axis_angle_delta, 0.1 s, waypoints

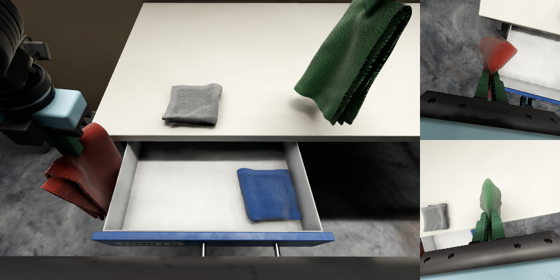R 580 -276 1064, 37 0 -93, 1 -100 0, 8. L 396 246 910, 0 12 -99, -1 -99 -12, 8. Base. Head 0 56. Camera 213 0 1207, 56 0 -83, 0 -100 0

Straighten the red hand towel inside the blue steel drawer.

right position: 0.0 0.0 0.0; gripper: 0.4
left position: 0.0 -1.6 -0.6; rotation: 1.00 0.06 0.01 1.6; gripper: 0.4
base: 0.0 0.1 0.0
head: 1.0 0.5
